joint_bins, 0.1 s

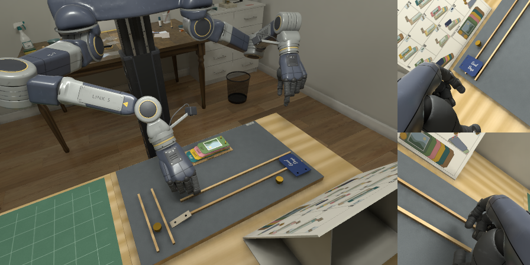R joints 29 91 -110 93 52 -51 84, 555 -65 60, 0 13 -99, 100 3 0, 21, tips 16 20 107, 17 69 107, 6 44 74, -10 40 66, -22 39 59. L joints 82 65 -64 106 77 -83 -11, 445 342 163, 0 0 -100, -90 43 0, 35, tips 15 -12 124, 15 -81 125, 6 -43 74, -10 -40 66, -22 -39 59. Torso joints 530. Base. Camera 955 -198 571, -73 31 -61, 44 90 -6

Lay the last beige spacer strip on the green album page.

133 127 127 118 138 138 110 49 128 128 128 128 128 128 128 128 128 128 128 128 128 128 128 128 129 128 128 128 128 128 95 128 128 128 128 128 128 128 128 128 128 128 128 128 128 128 127 128 128 128
